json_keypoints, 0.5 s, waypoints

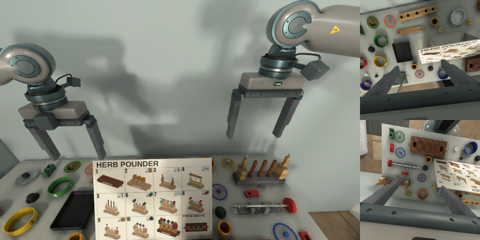R 469 -229 404, 0 0 -100, 0 100 0, 128. L 469 286 339, 0 0 -100, -3 -100 0, 128. Base. Head -3 32. Camera 146 -2 657, 84 -4 -53, -4 -100 0
{"right": {"points": [469.5, -228.3, 523.9, 469.2, -302.6, 404.1, 469.2, -154.6, 403.7]}, "left": {"points": [469.0, 286.5, 458.7, 466.9, 212.4, 338.8, 470.9, 360.3, 338.6]}, "base": [0.0, 0.0, 0.000], "head": [-0.044, 0.559]}

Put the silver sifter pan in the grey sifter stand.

{"right": {"points": [468.9, -228.9, 524.0, 468.8, -303.1, 404.1, 468.8, -155.1, 403.9]}, "left": {"points": [468.3, 285.9, 459.0, 466.5, 212.0, 339.0, 470.5, 359.9, 339.0]}, "base": [16.0, 20.5, -0.023]}
